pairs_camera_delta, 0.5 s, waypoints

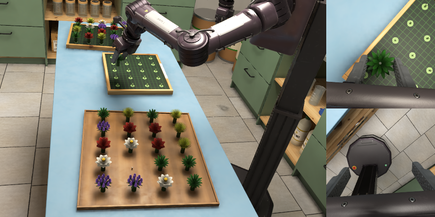R 268 -372 1594, -14 81 57, 42 -48 77, 110. L -187 -211 1401, -45 54 71, 65 -36 67, 45. Base. Camera 780, 14 -81 -57

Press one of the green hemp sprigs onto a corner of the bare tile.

R: position x=+1 y=-1 z=+1 rotation rx=-0.1 ry=+0.0 rz=+0.1 | L: position x=-36 y=-112 z=+148 rotation rx=+0.7 ry=-1.7 rz=-1.0 grip=-13 | base forward=+0 left=+0 turn_left=+0.0
